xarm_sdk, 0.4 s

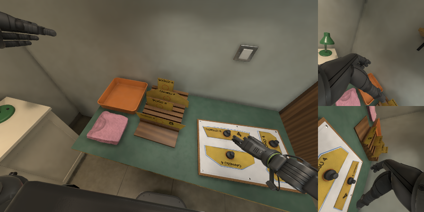R 395 -336 1007, 57 -32 -76, 49 87 0, 81, tips 12 -11 103, 20 89 104, 5 89 106, -9 34 55, -18 33 50. L 402 325 1436, 77 -45 -46, -45 -89 11, 81, tips 13 10 103, 18 -89 104, 3 -89 105, -11 -90 102, -24 -88 86. Base. Camera 126 11 1558, 61 9 -78, 15 -99 0
right.set_servo_cartesian([395.5, -335.6, 1007.4, 179.9, 40.9, 150.4])
right.set_gripper_position(850)
right.move_thumb(12.5, -10.7, 103.2)
right.move_index(20.2, 89.3, 104.2)
right.move_middle(5.0, 89.2, 105.7)
right.move_ring(-8.8, 34.0, 55.4)
right.move_little(-18.0, 33.1, 49.8)
left.set_servo_cartesian([402.2, 325.0, 1435.5, 166.7, -61.6, -15.2])
left.set_gripper_position(850)
left.move_thumb(12.6, 10.3, 103.3)
left.move_index(17.8, -89.0, 104.3)
left.move_middle(3.3, -89.5, 105.3)
left.move_ring(-10.6, -90.1, 102.1)
left.move_little(-23.6, -87.9, 85.7)
base.move(0.0, 0.0, 0.0)

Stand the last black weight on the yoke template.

finish()
